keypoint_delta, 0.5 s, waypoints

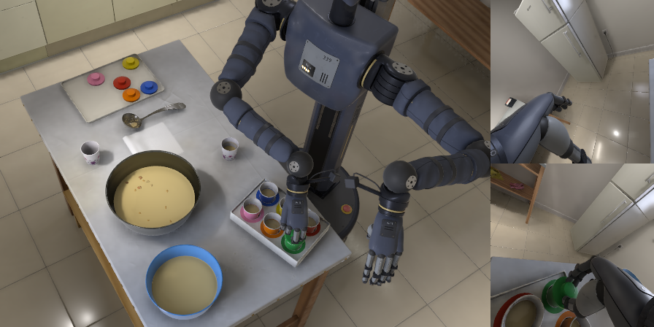R 257 1423 806, 0 100 0, -1 0 -100, 23, tips 14 27 124, 24 64 126, 6 64 125, -10 42 58, -22 41 53. L 387 1186 612, 0 100 0, 17 0 99, 96, tips 15 12 123, 21 -106 124, 4 -106 125, -13 -107 122, -28 -104 102. Base. Camera 1522, 6 80 59, 100 -8 0

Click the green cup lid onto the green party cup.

R500519500499500486500499515t501508498i499494499m500498500r500500500l500500500 L500500500 B500500500
